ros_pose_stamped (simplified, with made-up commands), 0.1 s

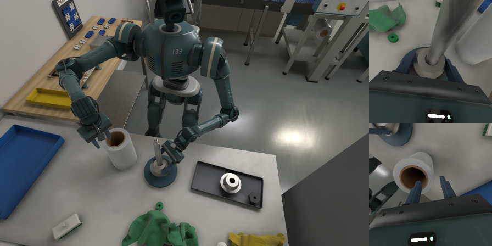R 531 -136 244, 0 0 -100, 92 -39 0, 46. L 497 88 73, 65 -51 -56, -61 -79 0, 72. Base. Camera 855 284 938, -59 -14 -80, -27 96 3
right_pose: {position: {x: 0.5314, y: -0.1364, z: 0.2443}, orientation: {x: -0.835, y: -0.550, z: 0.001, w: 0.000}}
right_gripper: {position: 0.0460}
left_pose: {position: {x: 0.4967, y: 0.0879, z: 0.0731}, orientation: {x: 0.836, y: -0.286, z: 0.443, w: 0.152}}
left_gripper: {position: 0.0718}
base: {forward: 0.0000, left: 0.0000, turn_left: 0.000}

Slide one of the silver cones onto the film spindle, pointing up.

right_pose: {position: {x: 0.5309, y: -0.1364, z: 0.2444}, orientation: {x: -0.835, y: -0.550, z: -0.001, w: -0.003}}
left_pose: {position: {x: 0.4981, y: 0.0893, z: 0.0728}, orientation: {x: 0.836, y: -0.286, z: 0.444, w: 0.149}}
left_gripper: {position: 0.0635}
base: {forward: 0.0001, left: 0.0001, turn_left: 0.000}
